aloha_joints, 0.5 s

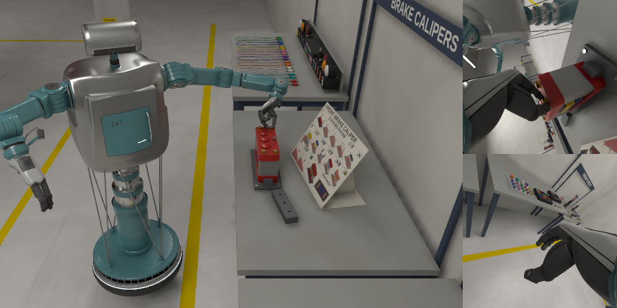R joints 93 62 -60 86 78 -79 11, 578 -392 318, 0 0 -100, 98 17 0, 59, tips 15 10 125, 24 84 125, 6 84 125. L joints 141 116 -126 62 135 -99 -168, 296 606 162, 82 -20 -54, 24 97 1, 3, tips 18 -34 123, 15 -60 126, 7 -45 63. Torso joints 299. Base. Camera 1670 -416 1074, -73 43 -53, 50 86 1
[2.466, 2.018, -2.200, 1.089, 2.364, -1.733, -2.937, 0.03, 0.018, -0.034, 0.123, 0.015, -0.060, 0.126, 0.007, -0.045, 0.063, 1.617, 1.081, -1.052, 1.496, 1.363, -1.373, 0.196, 0.62, 0.015, 0.010, 0.125, 0.024, 0.084, 0.125, 0.006, 0.084, 0.125, 0.299, 0.000, 0.000, 0.000]

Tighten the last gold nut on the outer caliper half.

[2.467, 2.014, -2.203, 1.087, 2.366, -1.738, -2.938, 0.18, 0.016, -0.022, 0.123, 0.015, -0.071, 0.125, 0.007, -0.045, 0.067, 1.617, 1.081, -1.052, 1.496, 1.363, -1.373, 0.196, 0.61, 0.015, 0.010, 0.125, 0.024, 0.084, 0.125, 0.007, 0.084, 0.125, 0.299, 0.000, 0.000, 0.000]
